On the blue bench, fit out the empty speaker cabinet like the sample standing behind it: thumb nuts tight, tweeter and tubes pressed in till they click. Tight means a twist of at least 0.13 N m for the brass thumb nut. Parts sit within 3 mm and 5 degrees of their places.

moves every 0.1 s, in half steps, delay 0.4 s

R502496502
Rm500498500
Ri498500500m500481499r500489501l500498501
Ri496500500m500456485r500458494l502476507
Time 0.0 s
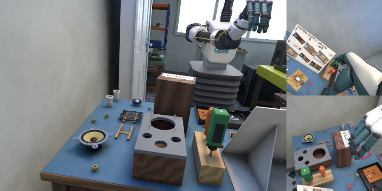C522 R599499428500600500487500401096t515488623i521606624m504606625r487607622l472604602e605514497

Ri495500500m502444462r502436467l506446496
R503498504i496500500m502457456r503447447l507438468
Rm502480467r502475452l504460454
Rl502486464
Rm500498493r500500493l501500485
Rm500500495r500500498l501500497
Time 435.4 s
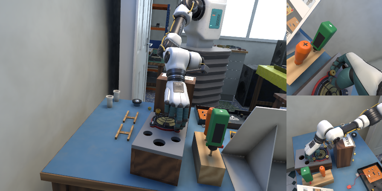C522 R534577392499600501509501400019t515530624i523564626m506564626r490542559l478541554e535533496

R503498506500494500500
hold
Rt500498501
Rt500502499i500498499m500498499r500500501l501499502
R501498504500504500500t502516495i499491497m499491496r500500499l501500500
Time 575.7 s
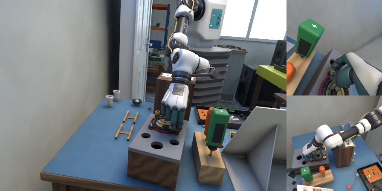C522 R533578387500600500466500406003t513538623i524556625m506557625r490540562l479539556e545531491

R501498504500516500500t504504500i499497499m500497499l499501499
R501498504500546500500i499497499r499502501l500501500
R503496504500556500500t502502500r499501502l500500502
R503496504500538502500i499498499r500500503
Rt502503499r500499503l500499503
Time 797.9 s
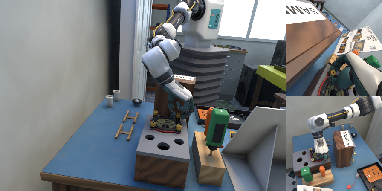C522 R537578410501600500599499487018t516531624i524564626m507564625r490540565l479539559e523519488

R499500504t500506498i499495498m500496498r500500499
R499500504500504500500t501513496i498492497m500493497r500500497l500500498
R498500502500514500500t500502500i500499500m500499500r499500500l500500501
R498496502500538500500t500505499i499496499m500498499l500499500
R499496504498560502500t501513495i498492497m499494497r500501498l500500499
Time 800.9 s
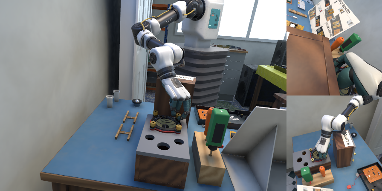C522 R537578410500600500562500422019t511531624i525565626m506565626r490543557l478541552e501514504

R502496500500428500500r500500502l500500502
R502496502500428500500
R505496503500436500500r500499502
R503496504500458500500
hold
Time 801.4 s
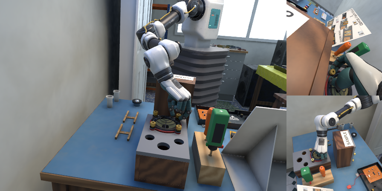C522 R537578410500600500588500453020t515530624i524566626m506564625r490542564l478540558e508518499

hold
hold
Rt498503501i500494500m500495500
hold
R501498504498502500500m500494500
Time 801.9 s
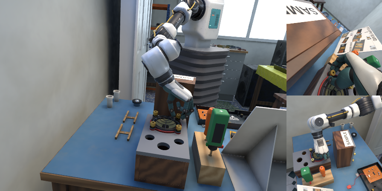C522 R537578409501600501599499488018t517530624i524564626m506564625r490540566l478539559e523519487

Rt498502499m500498499
R499498506500502502500t499510497i498493498m500495498r500500499l501500499
R499500506500508502500t499505499i499495499m500497499l501500500
R499500504500528502500t500511497i498492498m500494498r500500498l501500498
R499498504500552500500t501518493i498489496m499491496r500500497l500500497
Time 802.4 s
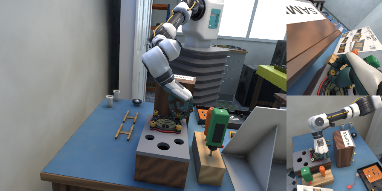C522 R537578409500600500599500487011t517534625i525560626m506559626r490540566l478539559e523519487

R499498506500568500500
R499498506500568500500t502514495i498491496m500493497r500500497l501500498
R501498504500546500500t503511496i498492497m500493497r500500497l501501498
Rt505510497m500493497l501501498
R500498502498506500500t506510497i498493498m500492497r500500497l500500498
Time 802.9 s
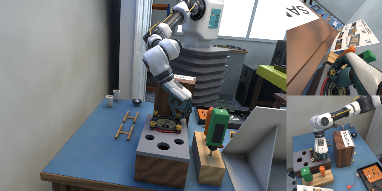C522 R537578410500600500594500466007t515537624i525559626m506558625r490540563l479539557e516520492

Rt507511497m500490496l500500498
Rt508512496r500501497l500500498
hold
R498498502500516500500t508511497m499492497l500501499
R498498502500540500500t508510497r499501499l500501499
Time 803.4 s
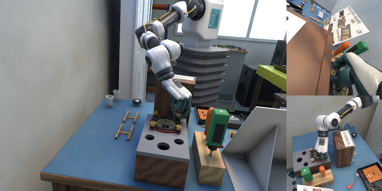C522 R537578410500600500582500443007t512537624i525558626m506560626r490540559l479540554e506517500

R499498504500558500500
R500498502500546500500t508509497r499501499l500501499
R500498502r500501499
Ri497494498
Rt508510497m500491496r500501499
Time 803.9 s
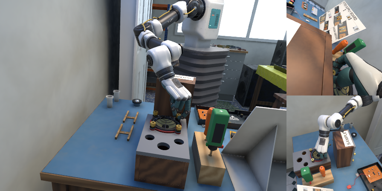C522 R537578410500600500572500431008t513536624i525558626m506560626r490541557l478541551e504515502

Rt507512497m500490496
Rt500506498i499497499m500494498
Rt496500500i501500500m500499500
Rt496497500i501503500m500502500
R496498501500500502500t497495500i501505500m500504500
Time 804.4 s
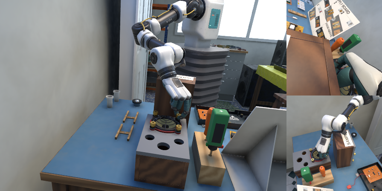C522 R538578410501600500562500421007t519536624i524557625m505560626r490542556l478542551e501514505

R498498500500498502500t498495500i500505500m500504500
Rt499497500
R500496500500488500500i499501500
R500496502500464500500
R500496502500442500500
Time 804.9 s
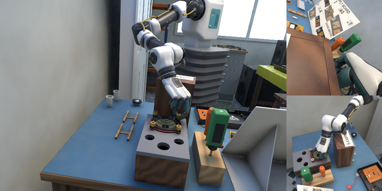C522 R537578410500600500562500421014t516533624i526561626m505564626r490543556l478542551e501514505

R502496502500430500500
R502496500500428500500i500498499
R502496500500426500500
R502496502500430500500i500498499
R503496504500450500500
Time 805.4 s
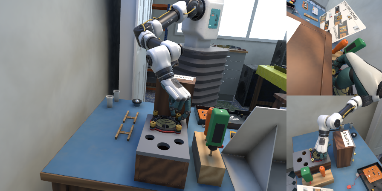C522 R537578410500600500580500440019t515531624i525565626m505565626r490543556l478542551e504516502

R503496506500476500500i500499500
Rr500499500
hold
hold
Rt498503500i499495500m501493499r500498510l501497509
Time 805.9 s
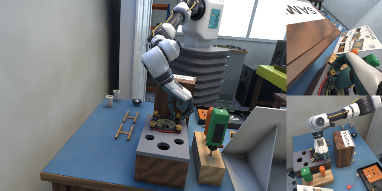C522 R537578409501600500599499486018t517531624i525563625m505565626r490543556l478542551e522519488

hold
Rm501493499
R500498502498502500500t499500500i499498499m500498499
Rt500508498i498494498m500495498r500501500l501500499
R499500506500508502500t500503500i499497500m500498500r500500501l501500500
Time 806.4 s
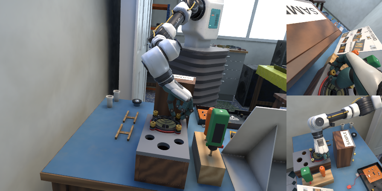C522 R537578410500600500599500487014t516533624i525561626m506563626r490540560l478540555e523519487

R497500507500528502500t500506498i499495499m500497499r500501500
R497498507500552502500t502512495i498492497m500494497r500500497l500501498
R499496506500568500500t502517493i497489496m499491496r500500497l501500497
R501496506500568498500t502514494m499492496r500500497
R501494506498546498500t503515494r500500497l501500498
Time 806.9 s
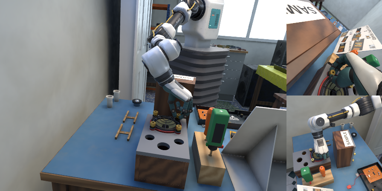C522 R537578409500600500599500483007t515536624i524559626m506557625r490540566l479539559e522519488

Rt505516494i498490496m500490495l500500498
R500496502r500500497l500500498
Rt506515494r500500497l500500498
hold
R500496502500514500500t507514495i498491497m500490495r500501497l500501498
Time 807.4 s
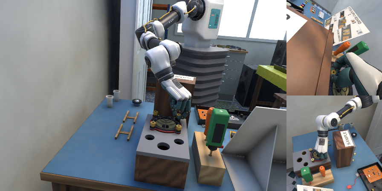C522 R537578410500600500582500443005t512539622i524558625m505559625r490540562l479539556e506517500

R500496502500538502500
R500496502500556502500
R501496504500546500500r499501499l500501499
hold
Rt510515495m500488495r499501499l500501499
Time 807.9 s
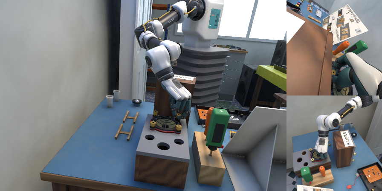C522 R537578410500600500579500438007t512537623i525558625m506559625r491541558l479540553e505516501

hold
Rt511516494m499487494r500501499l500501499
Rt506509497i498495498m499493497
Rt500501500i500499500m500499500r500500501l500500501
Rt500498500i500502500m501502500r500499501l500499501
Rt500496500i500504500m501504500
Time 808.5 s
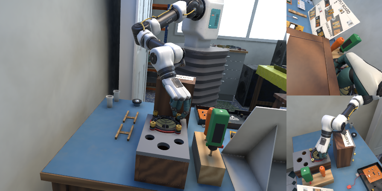C522 R537578410500600500562500421007t511537623i525557625m506560625r490542556l478542551e501514504

Rt501496500i500504500
R500496500500498500500
R500496500500486500500t500499500
R500496500500462500500
R500496502500442502500i499500499
R502496502500432500500
R502496502500428500500
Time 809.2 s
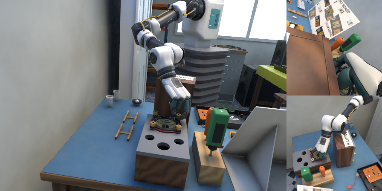C522 R537578410500600500562500421016t511533623i526563626m507564626r490541557l478541552e501514504

R502496500500426500500i499498499
R502498500500430500500t501499501i499500500r500499503l501499503
R504498501500450500500t502498501m500499500r500499505l501499505
R505500503500476500500t502498501r500499506
Rt502498501r500500505l501499504
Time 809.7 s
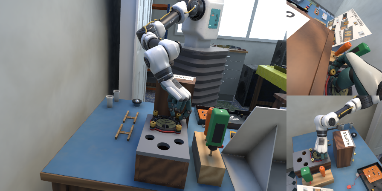C522 R537578410500600500589500455016t511533623i525564625m507565626r490541557l477541552e510518497

Rr500500504l501499503
hold
Rt501503500i499496500m500494499r500500502
R499500506t500504500
Rt500504500
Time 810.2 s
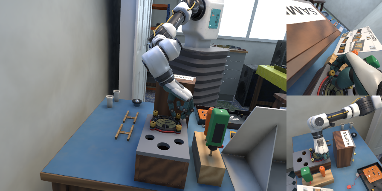C522 R537578409501600500599499488017t514532624i524564625m506564626r490540563l478540557e523519487

Rt500499500i500499500m499500500
R499500506500504502500t501507498i499496499m500497499r500500499
Rt502515495i499492498m500493497r500500497l501501498
R499500506500516502500t500501500i500499500m501500500r500500499l500500501
R499498504500538500500t501508498i499496499m500496499r500500499l500500499
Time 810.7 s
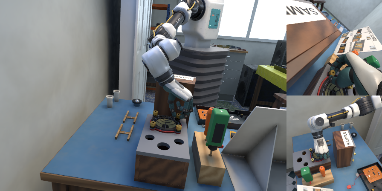C522 R537578409500600500599500488011t515534624i524561625m506559625r490540566l478539559e523519488

R497498507500560500500t502516494i498491497m499493497r500501498l500501498
R499496506498570500500t502520492i498490496m499491496r500500497l501501497
R501496506498560500500t503518493r500500497
R503496504500536500500i498489496m500488495r500500497l501501498
R500496502500514500500t506518493m500487494r500500497l500500498
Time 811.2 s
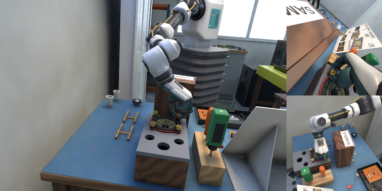C522 R537578409500600500597500477008t515536624i524560625m506558625r490540565l479539559e519520491

Rl500500498
Rt507519493r500501497l500500498
R500496502500504500500
R500496502500524500500t508519493l500501498
R501496504500548500500r499501498
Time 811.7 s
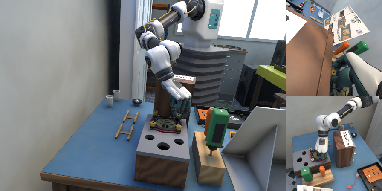C522 R537578410500600500582500443007t512538623i524559625m506560625r490540560l479540555e506517500

R501496504498556500500
R501496504498536500500
Rt510518493i497491497r500501499l500501499
hold
hold
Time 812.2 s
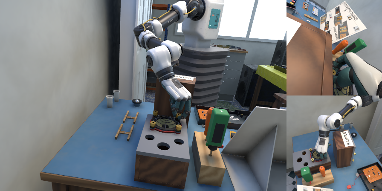C522 R537578410500600501573500432007t512537623i525559625m506560625r490541557l479541552e503515502

Rt507511496i498495498m499491496
Rt501502500i500499500m500498500
Rt500498500i500502500m500502500
R498496500500500500500t500496500i500504500m500504500
R498496500500498500500i500504500
R500496500500494500500
R500496502500474502500
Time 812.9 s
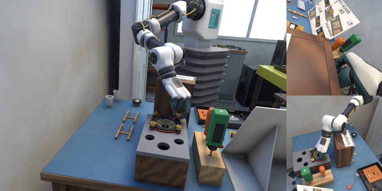C522 R537578410500600500562500421009t510537623i525559625m506562626r490542556l478542551e500514505

R500496502500450502500i500500499
R500496500500434500500
R502498500500428500500i499498499
R502496500500424500500
R502498502500426500500t500499500i499498500r500499501l501499501
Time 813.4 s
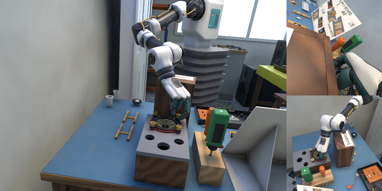C522 R537578410500600500569500428016t510533623i525564625m506565626r490542556l478542551e501514504

R505498503500448500500
hold
R501500504500494502500t501499500m500499499r500499503l501499503
Rt501498501m500499500
hold
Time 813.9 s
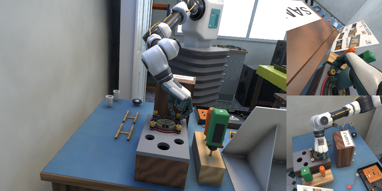C522 R537578410500600500598500478017t512533623i525564625m506565626r490542556l478542551e516519492

R501496504t501497501i500501500m500501500r500500503l500499502
R501490504
R500480502r500500503l501499502
R496468503t502499500i500501500r499500503l501500503
R485462507m500499500l501500502
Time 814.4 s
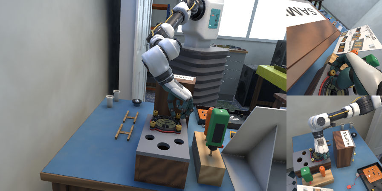C522 R537578410500600500599500484017t512532624i524563625m506564626r490541560l478540555e521519489

R462466512500502500500i499501501r500500502l500500502
R438478514500506500500r500500502l500500502
R420490518500508500500t500499500
R418502518500506500500
R432510515500504500500
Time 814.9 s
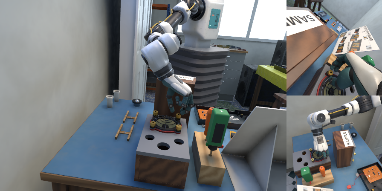C522 R535573410500600500599500484020t514530624i524564625m506565625r490540564l479539558e518518490

R456512513500504500500
R482506510
hold
hold
hold
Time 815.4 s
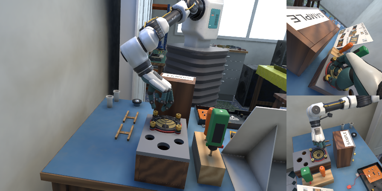C522 R518573413500600500598500479021t514529624i523565626m506564625r490540566l478539560e512512491

R503496504
Ri500499500
R503502504t501504499i500497499m500498499l500500499
R503510506t501501501i500499500m500499500l501500500
R503516506t501504499i500497499m500498499l501500499
R503514506t501509498i500495499m500496499r500500497l501500498
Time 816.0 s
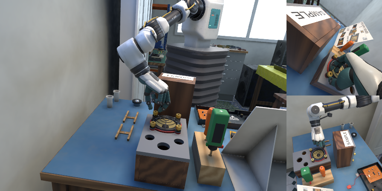C522 R516574413500600500598500478021t514529624i523565626m506564625r490540566l478539560e512511491

R503510506t500499500i500501500m500501500r500500501l500499500
R503506506r500500501l500500501
Rt499495501
Rt500498501
Rm500501501
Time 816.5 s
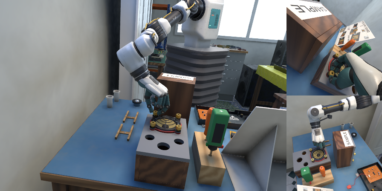C522 R516577413500600500598500478012t516534623i524561625m506561624r490540564l479539558e515513489

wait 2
R503500506t500506500i500495500m500497501
hold
Rt500506500i500495500m500497501
R501500506500502500500t500505498i500498499
Rt501514496i499494498m500494498r500500498l500500498
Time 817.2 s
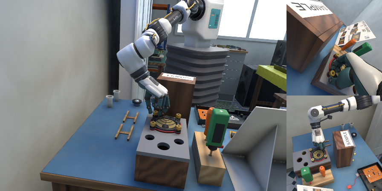C522 R516578413500600500598500479019t515530625i523564625m506563624r490540566l479539560e516513489

R501500506500506502500t500506498i500497499m500498499r500500499l500500499
R501500504500520502500t500512497i499494499m500495498r500500498l500500498
R503496504500536500500t501517493i499492497m499493496r500500497l501500497
R503496506500548500500m500493497
R505494505500550500500t502510497i499494498m500497499r500500497
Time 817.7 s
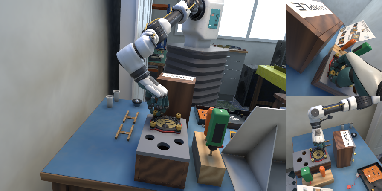C522 R516578413501600500597499478006t516537624i523558625m506559625r490540565l479539559e515513489

R507494505500540500500t503507498i499495499m500498500r500500497l501501498
Rl500501498
Rt503508498i498496499r500500497l500500498
Rt503507498i498497499m500497499r500501497l500500498
Rt503506498i499498499m501498499l500501498
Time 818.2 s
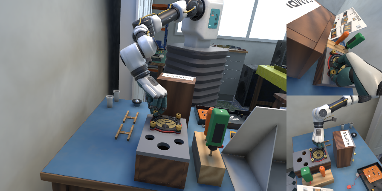C522 R516578413500600501586501448002t513539623i524557625m506557624r490540562l479539556e502509499

R503496504498500500500t502504499m500499500l500501499
Rt501502500i500499500m500499500r500500501l500500501
Rt500499500i500501500m499501500r500499502
Rt500497500i500503500m500503500r500499501
R503496504t500496500i500505500m500505500
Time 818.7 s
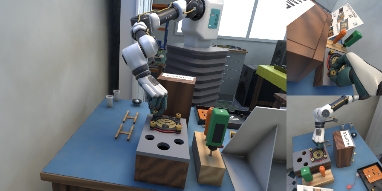C522 R516578413500600501583501444005t512537624i524556625m506558625r490541558l479541552e499506501

Rt502494500i500507500m501505500r500500503l500499503
R500498502500500500500t503496500r500500505l501499504
Rr500500505l501499504
Rr500500504l501500503
R503498504m500502501
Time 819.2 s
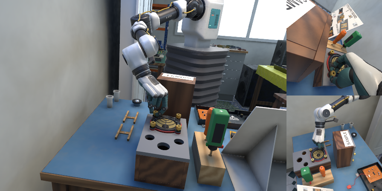C522 R517578413500600500583500444012t512533624i524560625m506561625r490540559l478540554e499505501

Rt501500500
Rl500500501
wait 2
R501498504500486498500
R498498502499470496500
R500498502499460496500m500501500
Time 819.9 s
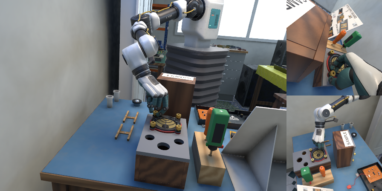C522 R517578413500600500583500444019t515530624i524564625m506563625r491540566l479539559e499505501

R502498502497460496500
R503498504497460496500
R503496506499468496500m500501501
R507496505500482498500
R505496505500494500500
hold
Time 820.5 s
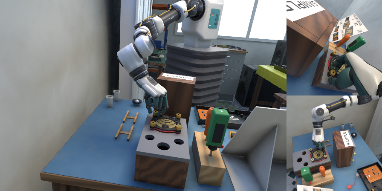C522 R516578413503600499593497463018t515530624i524564625m506563624r491540566l478539560e507511496

hold
R501498506t500505500i500496500m500497501
R501498506
Ri500496500m500496501
R499498506500504502500t500502500m500499500
